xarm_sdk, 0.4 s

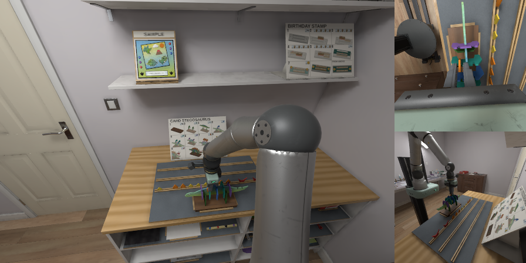R 476 23 981, 0 0 -100, 100 0 0, 12. Base. Camera 21 139 1603, 83 -10 -55, -12 -99 0
arm.set_servo_cartesian([475.5, 23.4, 980.8, 179.9, -0.1, 89.7])
arm.set_gripper_position(93)
base.move(0.0, 0.0, 0.0)

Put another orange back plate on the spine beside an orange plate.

arm.set_servo_cartesian([475.7, 24.4, 986.0, 179.9, -0.1, 89.6])
arm.set_gripper_position(117)
base.move(0.0, -0.1, 0.0)
